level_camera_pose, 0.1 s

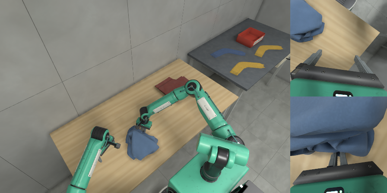R -30 1272 740, -7 99 -12, -92 -2 40, 9. L -240 1046 472, 0 100 0, -52 0 -86, 110. Base. Camera 1287, -1 76 65, 100 1 0
R493818435493599488408498540009 L440762368500600500448500414110 B500500500

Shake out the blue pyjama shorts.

R493819435494599487408499539005
